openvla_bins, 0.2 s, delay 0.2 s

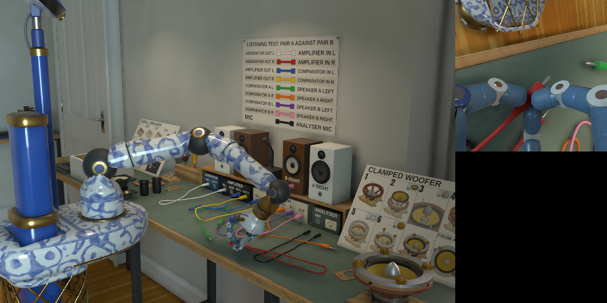R 22 303 1554, -53 72 46, 7 -50 86, 8, tips 0 -13 133, 8 5 131, -11 8 133. Base. Camera 642, 0 -98 -20

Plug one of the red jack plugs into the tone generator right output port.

131 119 126 137 152 137 0 128 128 128 128 128 128 128 128 128 128 128 128
